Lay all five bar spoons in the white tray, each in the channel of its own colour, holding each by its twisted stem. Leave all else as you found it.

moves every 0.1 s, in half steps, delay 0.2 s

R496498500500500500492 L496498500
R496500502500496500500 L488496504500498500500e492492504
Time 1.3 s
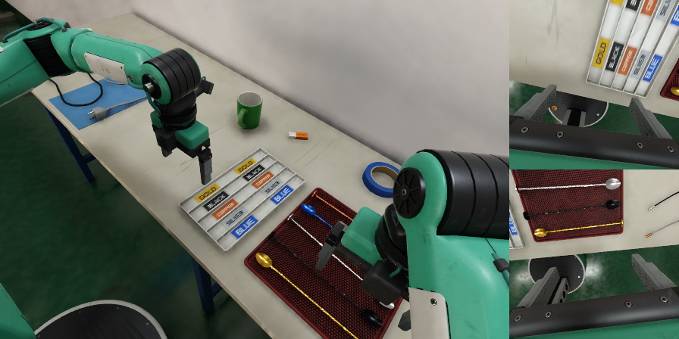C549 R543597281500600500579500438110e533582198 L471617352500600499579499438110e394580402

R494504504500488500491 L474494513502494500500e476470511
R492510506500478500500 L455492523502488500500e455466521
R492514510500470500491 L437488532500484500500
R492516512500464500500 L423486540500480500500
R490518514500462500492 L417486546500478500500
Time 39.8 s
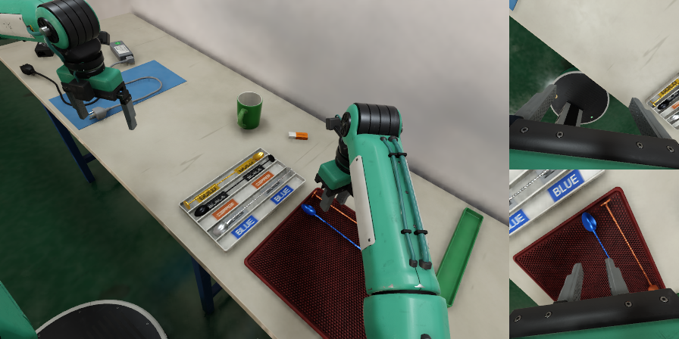C549 R554625336500600500586500551034e542587245 L423610377500600500597500478110e341575415

R528498485500474500500
R520498489500482500500
R512498494500488500500
R506498496500494498500
hold
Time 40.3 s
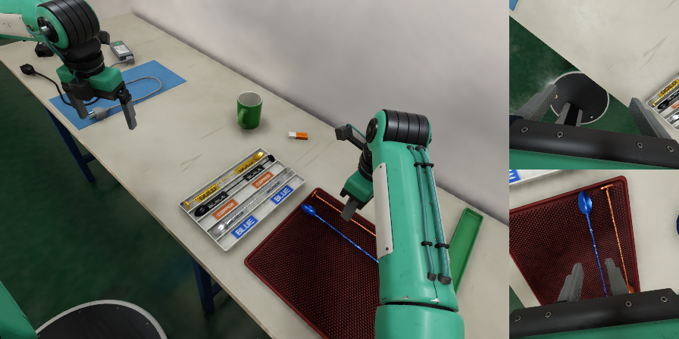C549 R562625332500600500572500570034e542587243 L423610377500600500597500478110e341575415

hold
hold
hold
R502514494502500502500
R508534488
R513558480
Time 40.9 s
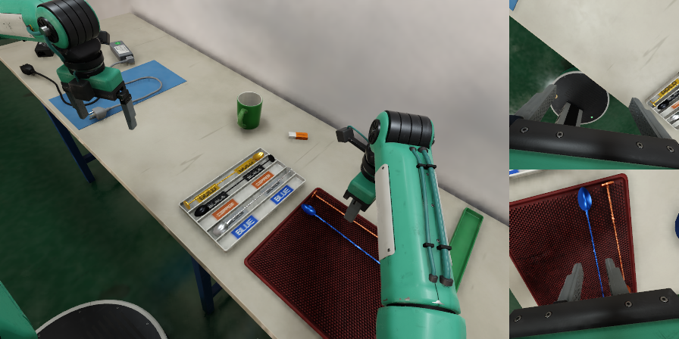C549 R563625332501600500570500571034e542587243 L423610377500600500597500478110e341575415

R515576480e500522484
R512578486
R504566492
R498550496
R498532498
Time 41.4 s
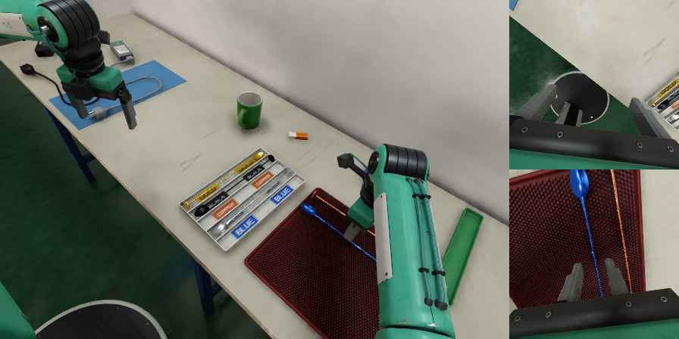C549 R566643328499600500570500571034e542593238 L423610377500600500597500478110e341575415

R498514500
hold
hold
R498496500500500500466
hold
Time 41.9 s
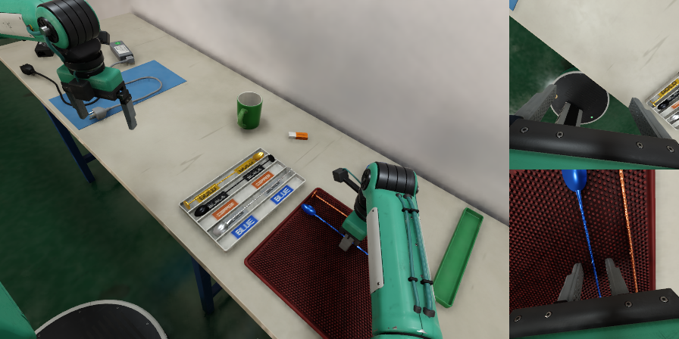C549 R566649328500600501570500572034e542595237 L423610377500600500597500478110e341574415

hold
hold
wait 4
R496496500
hold
hold
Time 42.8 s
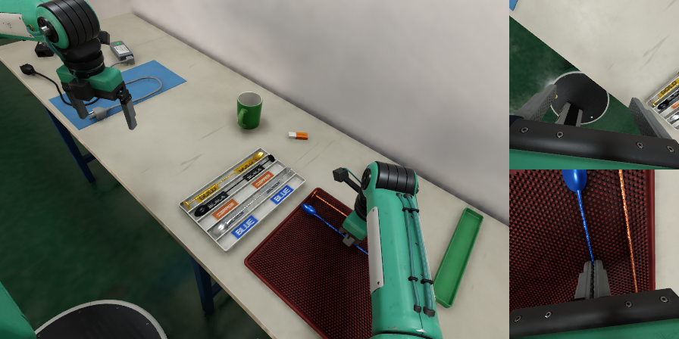C549 R566649328499600501570500572002e542595238 L423610377500600500597500478110e341574415

hold
R498480498
R496460500498500498500
R488436502498508498500
R478426507500518498500
R468434513500526500500
